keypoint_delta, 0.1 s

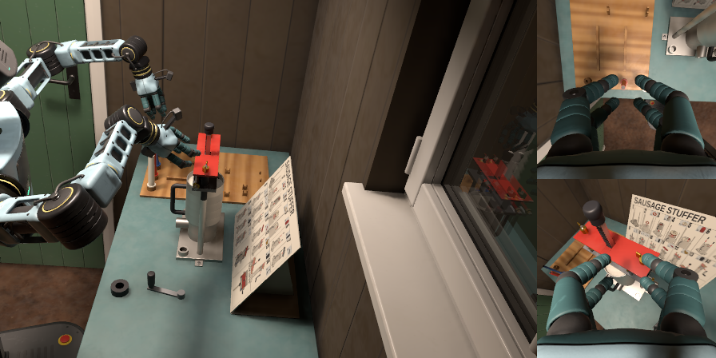R -124 714 1117, 58 60 55, 60 14 -79, 39, tips 19 -28 131, 19 27 131, -19 28 131, -19 -28 131. L -263 804 1479, 34 94 2, 8 0 -100, 20, tips 19 18 131, 19 -18 131, -19 -18 131, -19 18 131. Base. Camera 1870, 7 57 82, 99 -13 0

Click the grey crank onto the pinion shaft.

R501545474480547463456550459t500501500i500500500m500500500r500500500 L500500500500500496499500505t499500500i500500500m500499499r500500500 B500500500
